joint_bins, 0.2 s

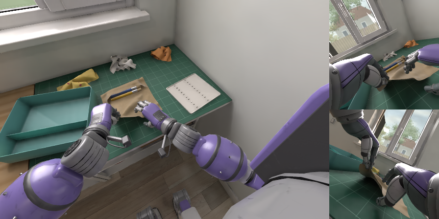R joints 13 27 -29 124 -18 -26 43, 434 -46 43, 55 34 -76, 75 20 63, 50, tips 15 14 124, 21 79 125, 4 79 125, -13 79 122. L joints 49 39 -60 132 -13 -72 72, 451 44 82, 39 -20 -90, -91 5 -41, 0, tips 13 -43 124, 22 -50 126, 5 -51 125, -13 -47 122. Torso joints 430. Base. Head -23 56. Camera 152 -28 500, 51 -22 -83, -40 -92 0

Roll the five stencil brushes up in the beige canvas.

132 120 128 117 123 137 127 133 128 128 128 128 128 128 128 128 128 128 128 128 128 128 128 128 128 128 128 0 128 128 128 128 128 128 128 128 128 128 128 128 128 128 128 128 128 128
